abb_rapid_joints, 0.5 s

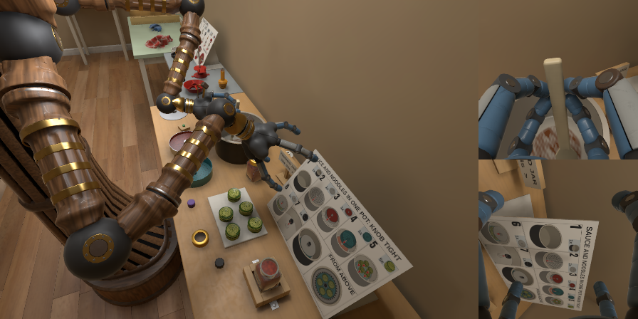R joints 85 56 -102 130 14 -76 99, 680 -402 257, 74 -19 -64, 32 -74 59, 187, tips 0 -104 179, 103 0 179, 0 103 179, -103 0 179. L joints 4 88 -142 123 -10 -104 -97, 620 -66 244, 95 -25 -17, -11 -80 59, 21, tips 0 21 175, 19 -8 174, 4 -20 174, -18 7 174. Torso joints 447. Base. Camera 309 -892 804, 27 67 -69, 94 -35 3
T_ROB_R: MoveAbsJ [85.4,56.1,-101.7,129.9,14.0,-76.1,98.5], vmax, fine, tool0;
T_ROB_R: g_MoveTo 187.2;
T_ROB_R: Set_thumb [0.0,-103.8,178.8];
T_ROB_R: Set_index [103.1,0.0,179.1];
T_ROB_R: Set_middle [0.0,103.0,179.1];
T_ROB_R: Set_ring [-103.1,0.0,179.1];
T_ROB_L: MoveAbsJ [4.4,88.3,-141.8,122.7,-10.1,-104.3,-97.2], vmax, fine, tool0;
T_ROB_L: g_MoveTo 21.4;
T_ROB_L: Set_thumb [0.0,21.1,175.1];
T_ROB_L: Set_index [19.2,-7.8,173.7];
T_ROB_L: Set_middle [4.2,-19.9,174.5];
T_ROB_L: Set_ring [-17.9,6.9,173.9];
Set_torso [447.4];
Set_base [0.0,0.0,0.0];

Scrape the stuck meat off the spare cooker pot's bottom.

T_ROB_R: MoveAbsJ [85.4,56.1,-101.7,129.8,14.0,-75.9,98.5], vmax, fine, tool0;
T_ROB_R: g_MoveTo 187.4;
T_ROB_R: Set_thumb [0.0,-103.8,179.4];
T_ROB_R: Set_index [103.4,0.0,179.0];
T_ROB_R: Set_middle [0.0,103.4,179.0];
T_ROB_R: Set_ring [-103.4,0.0,179.0];
T_ROB_L: MoveAbsJ [6.8,83.3,-146.4,122.7,-26.1,-108.4,-100.2], vmax, fine, tool0;
T_ROB_L: g_MoveTo 5.9;
T_ROB_L: Set_thumb [3.0,2.3,162.6];
T_ROB_L: Set_index [1.2,16.3,161.7];
T_ROB_L: Set_middle [-15.6,1.2,159.5];
T_ROB_L: Set_ring [-0.8,-16.1,161.9];
